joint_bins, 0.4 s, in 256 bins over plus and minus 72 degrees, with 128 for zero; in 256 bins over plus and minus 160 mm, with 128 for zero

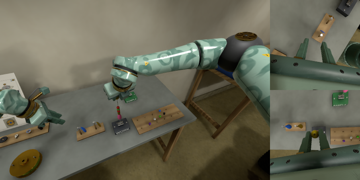R joints 102 22 -104 104 -132 77 46, 506 -25 1095, 43 17 -89, 35 -94 0, 20. L joints 52 52 -52 97 -127 84 -50, 513 245 1006, 23 -40 -89, -86 -50 0, 35. Torso joints 419. Base. Camera 123 -19 1464, 73 -17 -66, -22 -97 0

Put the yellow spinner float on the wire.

119 127 124 126 120 123 133 36 128 128 128 128 128 128 128 80 128 128 128 128
